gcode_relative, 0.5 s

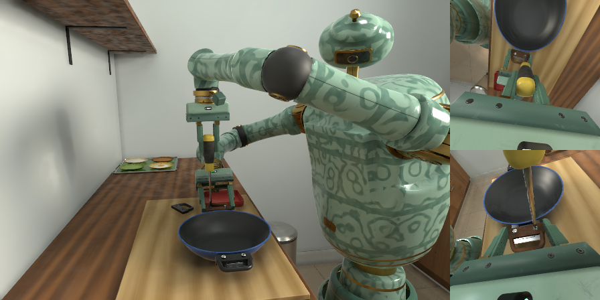R 468 -73 70, 5 82 -57, 100 -7 -1, 71. L 491 -74 239, -2 -2 -100, 100 -5 -2, 29. Base. Camera 621 698 384, -22 -96 -19, -97 22 -1

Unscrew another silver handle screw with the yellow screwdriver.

T1 G91 G1 X0.0 Y0.0 Z0.0 A0.0 B0.0 C0.0 S61.3
T2 G91 G1 X-4.1 Y2.8 Z3.2 A-0.6 B-1.3 C-54.2 S0.2
